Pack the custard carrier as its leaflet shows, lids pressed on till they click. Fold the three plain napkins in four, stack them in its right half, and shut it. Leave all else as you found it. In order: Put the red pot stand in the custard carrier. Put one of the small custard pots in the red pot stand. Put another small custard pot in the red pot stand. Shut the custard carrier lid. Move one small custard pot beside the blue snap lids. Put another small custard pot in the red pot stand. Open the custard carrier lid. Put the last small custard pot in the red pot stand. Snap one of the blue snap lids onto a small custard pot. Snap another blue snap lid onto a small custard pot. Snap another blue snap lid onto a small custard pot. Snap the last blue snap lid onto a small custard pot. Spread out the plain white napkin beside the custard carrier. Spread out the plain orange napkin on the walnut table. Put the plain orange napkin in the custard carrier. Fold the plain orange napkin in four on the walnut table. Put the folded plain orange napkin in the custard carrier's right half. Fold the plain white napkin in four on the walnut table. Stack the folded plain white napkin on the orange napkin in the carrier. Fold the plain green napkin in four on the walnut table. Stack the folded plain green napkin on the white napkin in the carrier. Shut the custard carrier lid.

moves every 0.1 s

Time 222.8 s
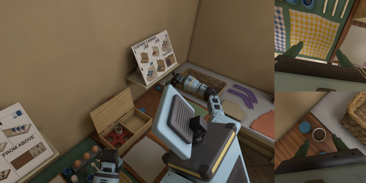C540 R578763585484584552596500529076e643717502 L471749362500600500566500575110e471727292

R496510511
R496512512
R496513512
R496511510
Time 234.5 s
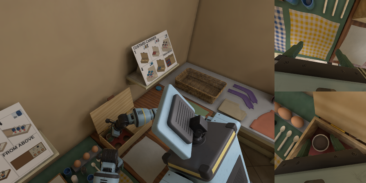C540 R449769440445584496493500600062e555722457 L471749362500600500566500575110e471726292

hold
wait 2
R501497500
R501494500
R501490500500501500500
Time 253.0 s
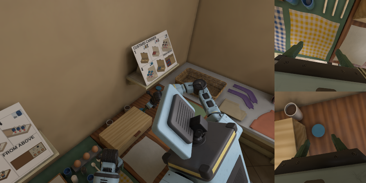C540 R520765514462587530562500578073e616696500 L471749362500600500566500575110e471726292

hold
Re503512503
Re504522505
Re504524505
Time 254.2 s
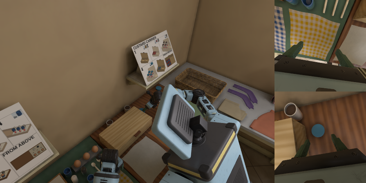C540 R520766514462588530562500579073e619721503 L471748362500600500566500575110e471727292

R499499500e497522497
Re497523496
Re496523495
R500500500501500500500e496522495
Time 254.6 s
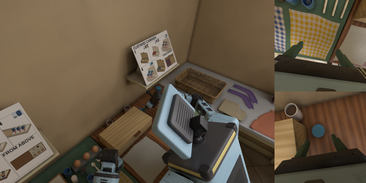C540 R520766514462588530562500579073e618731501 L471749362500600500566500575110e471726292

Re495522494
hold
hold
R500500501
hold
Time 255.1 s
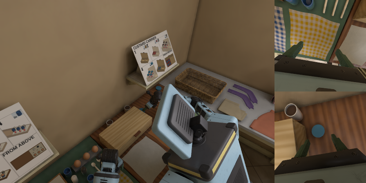C540 R520766514462587530562500579073e617737499 L471749362500600500566500575110e471726292

hold
R498500502
R495501504
R491502507
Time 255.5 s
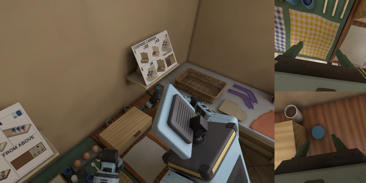C540 R519766515462587530562500578073e616737499 L471749362500600500566500575110e471726292

R488503510
R484503514
R481503516500501500500
R480502517
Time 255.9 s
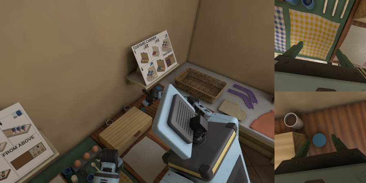C540 R511767522462588530562500578073e609736498 L471749362500600500566500575110e471726292

R480501516
R479500515
R479499515
R481499513
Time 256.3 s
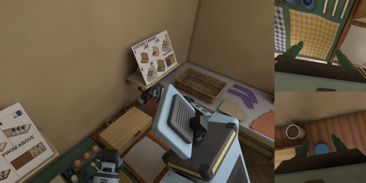C540 R502767528462588530563500578073e599734495 L471749362500600500566500575110e471726292

R484498510
R489499507
R493499505
hold
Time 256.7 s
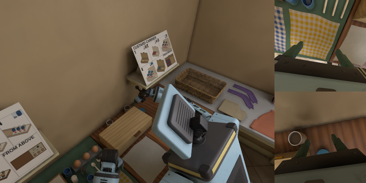C540 R498767531462588530562500578073e592731493 L471749362500600500566500575110e471726292

hold
hold
R498499500
R496498499
R492497496
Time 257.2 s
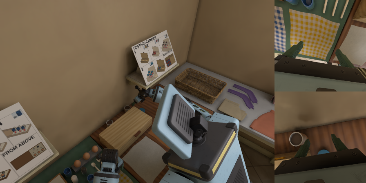C540 R497766531462587530563500578073e591731492 L471749362500600500566500575110e471726292

R488497494500499500500
R485497492
R483498490
R482499488
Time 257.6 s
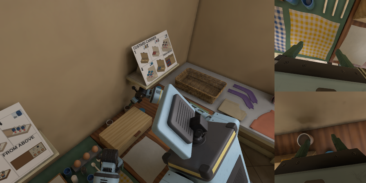C540 R490765527462588530562500579073e585729489 L471749362500600500566500575110e471726292

R482500488
R482500488
R482500487
R483500488
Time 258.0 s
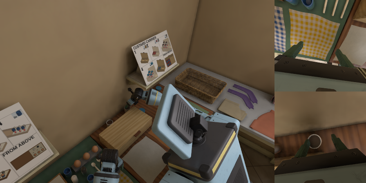C540 R482766521462588530562500579073e578727484 L471749362500600500566500575110e471726292

R485500490
R489501493
R493504496
R497507498
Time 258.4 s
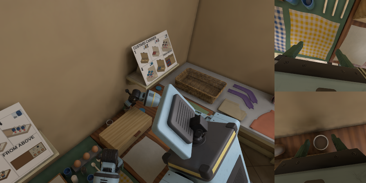C540 R478767518462587530562500579073e572726480 L471749362500600500566500575110e471726292

R499508499
R500508500
R500508500
R500506500
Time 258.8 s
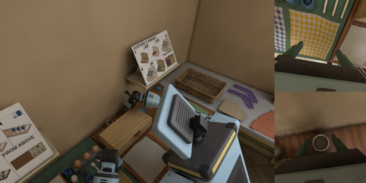C540 R478770518462588530562500579073e572728479 L471749362500600500566500575110e471726292

R500503500
hold
R500501500
hold
hold
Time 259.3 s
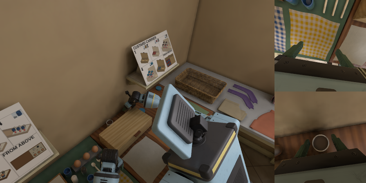C540 R478771518462587530562500579073e572728479 L471749362500600500566500575110e471726292

R500500500500500500494
hold
R500500500500500500494
hold
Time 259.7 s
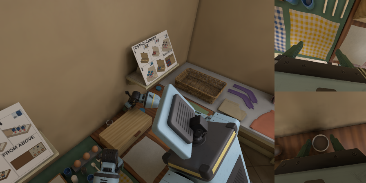C540 R478771518462587530562500579063e572728479 L471749362500600500566500575110e471726292

R500500500500500500494
hold
R500500500500500500494
hold
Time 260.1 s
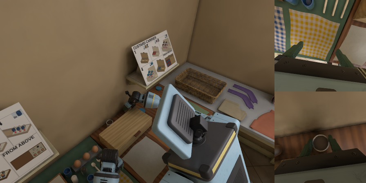C540 R477771518462587530562500579053e572728479 L471749362500600500566500575110e471726292

R500500500500500500494
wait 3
R500499500
R501498500
R502495501
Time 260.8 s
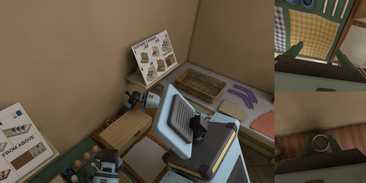C540 R478771518462588530562500579052e573728479 L471749362500600500566500575110e471726292

R504494502
R507494505e506503505
R510494508
R513495511
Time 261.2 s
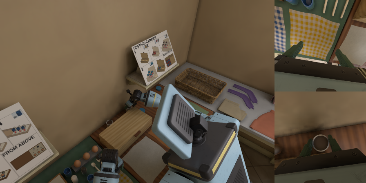C540 R480768520462588530562500579052e575729482 L471749362500600500566500575110e471726292

R515496513
R516497514
R517497514
R517497513
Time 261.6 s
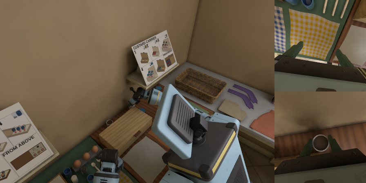C540 R487767526462587530562500579052e582729487 L471749362500600500566500575110e471726292

R517497512
R518498509
R520498505
R521498500
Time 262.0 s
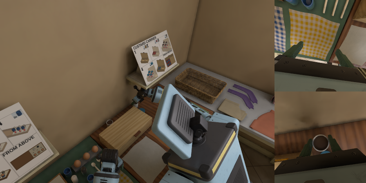C540 R495766530462587530562500579052e590731491 L471749362500600500566500575110e471726292

R522498496
R522499491
R522500486
R521499483
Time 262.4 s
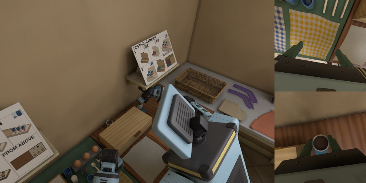C540 R505765527462587530562500579052e601733496 L471749362500600500566500575110e471726292

R521499482
R521499481e522507505
R522500480e521508504
R522499481
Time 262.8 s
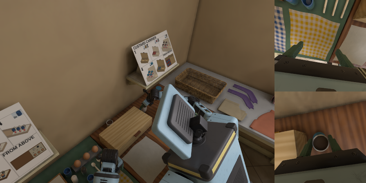C540 R515765519462587530562500579052e611736498 L471749362500600500566500575110e471726292

R521499481
R519501482
R517503483
R515504486
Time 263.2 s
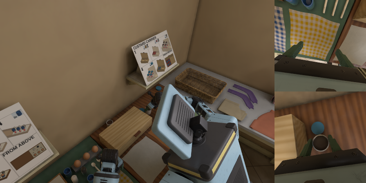C540 R524766511462587530562500579052e620738500 L471749362500600500566500575110e471726292

R513505488
R510505490
R508504493
R506504495
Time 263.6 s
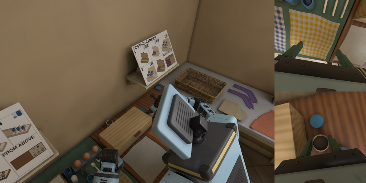C540 R528768507462587530562500578052e624739500 L471749362500600500566500575110e471726292

R503503496
hold
hold
R500499500
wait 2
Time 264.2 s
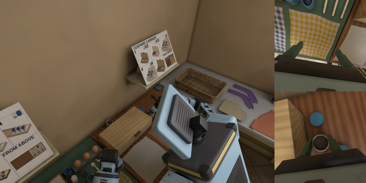C540 R529769506462587530562500579052e625739500 L471749362500600500566500575110e471726292

R500500500
R500502500
R501503500
R501504500
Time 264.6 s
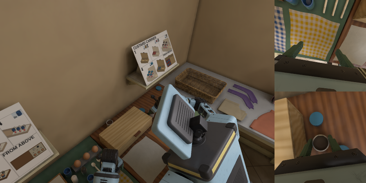C540 R529770506462587530562500579052e625740500 L471749362500600500566500575110e471726292

R500504500
R500504500
R500503500
R500500500
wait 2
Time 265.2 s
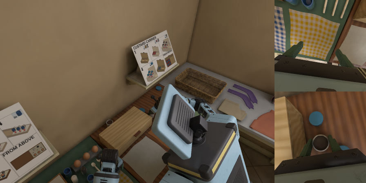C540 R529771506462587530562500579052e625740499 L471749362500600500566500575110e471726292

hold
hold
hold
R500500500500500500520
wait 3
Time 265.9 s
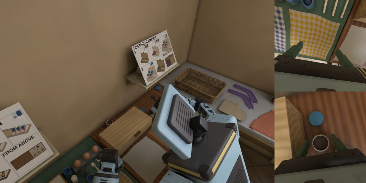C540 R529771506462587530562500579072e625740499 L471749362500600500566500575110e471726292

hold
hold
L499500505
L497499511501501501495e496498509
L495499521502501502500e494493512
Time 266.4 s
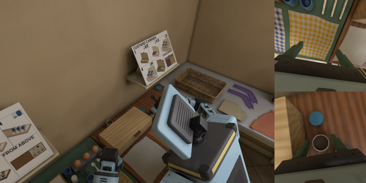C540 R529771506462587530562500578072e625740499 L470748364500600500567500574105e470726294

L493498529503501503495e492490519
L491498537504502504500e491488525
L490498542505502505495e491485527
L490497544505502505500e492483528
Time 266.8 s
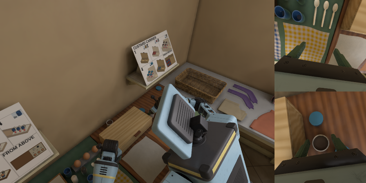C540 R529771506462587530562500578072e625740499 L467748380494600506569500573095e466721305

L489497544505502505495e493489531
L489497544505502505500e494496532
L490498544505502505496
L490497545505502505500
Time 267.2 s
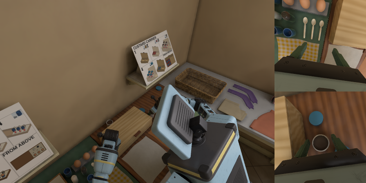C540 R529771506462587530562500579072e625741500 L462747399487598513571500571086e463718319

L490498545505502504497
L491500544504502504500
L492500544504502504500
L493501545504502503500
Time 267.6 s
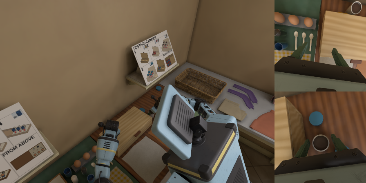C540 R529771506462587530562500578072e625740500 L458746419482597519573500568083e464718335

L493502544504502503495
L494502544504502503500e508496533
L494502545504502503500
L493502545504502503500
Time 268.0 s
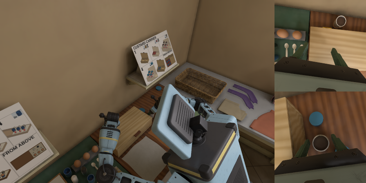C540 R529770506462587530562500578072e625740499 L455747438479595524575500566078e467716351

L493504544504502503496
L494502544504502503500
L494503544504502503500
L493505541503502503500
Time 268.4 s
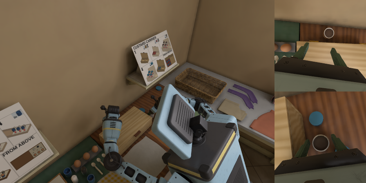C540 R529771506462587530562500578072e625740499 L452748458476592530577500564074e475715367

L493508537503501503500
L493511530
L493515524502501501497
L492517517
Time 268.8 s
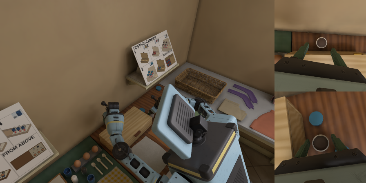C540 R529771506462587530562500578072e625740499 L449753472474591533578500562071e484715381

L493517511
L495513507
L498508504
L499504502
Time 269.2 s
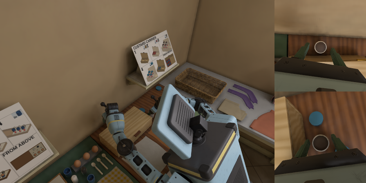C540 R529771506462587530562500578072e625740499 L446758475474591533578500562071e489716385

hold
hold
hold
L500503501
L500507502
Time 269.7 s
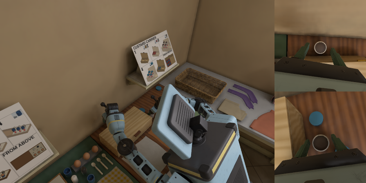C540 R529771506462587530562500579072e625740499 L446759476473590533578500562071e490716386

L500511503
L500515504
L500516504
L500516504
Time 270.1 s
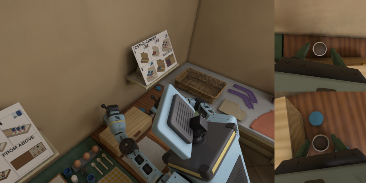C540 R529771506462587530562500578072e625740499 L446765477474591533578500562071e492719388

L500514502
L500512501
L499511500
L500510501
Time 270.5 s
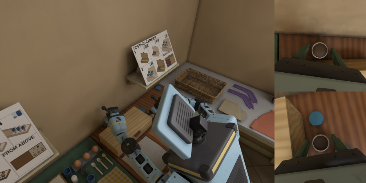C540 R529771506462587530562500578072e625740499 L446771478474591533578500562071e494721390

L500507501
L500504500
hold
L500501500
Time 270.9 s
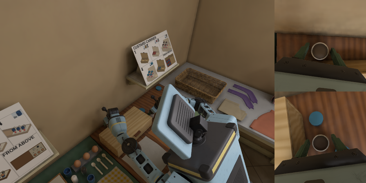C540 R529771506462587530562500579072e625740499 L446773478474590533578500562071e495722390

hold
hold
L500500500499500500494
hold
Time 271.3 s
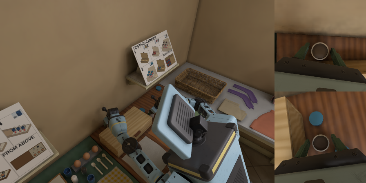C540 R529771506462587530562500579072e625740499 L446773478474591533578500562071e496721391

L500499500500500500494
L499500500500500500494
hold
L501500500500500500494
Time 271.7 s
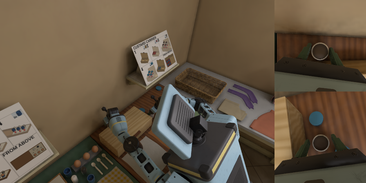C540 R529771506462587530562500579072e625740499 L446773478474591533578500562059e497721392

hold
L500500500500500500494
L500500500
L500500500500500500494
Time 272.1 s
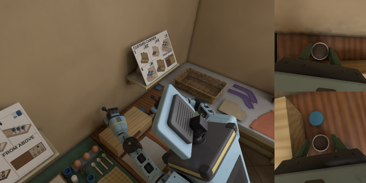C540 R529771506462587530562500579072e625740499 L446773478474591533578500562052e496721392

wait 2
L500499500
L500497500
L500494500
L500491500
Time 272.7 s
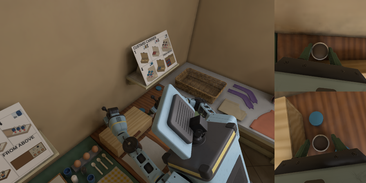C540 R529771506462587530562500579072e625740499 L446772478474591533578500562052e496721391

L500489500
L500486500
L500483500
L500481499
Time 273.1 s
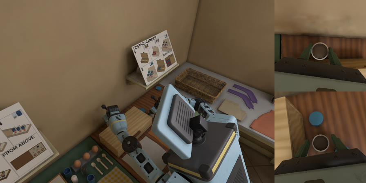C540 R529771506462587530562500579072e625740499 L446766478474591533578500562052e496718391

L501480499
L501479499
L501478499
L501477499
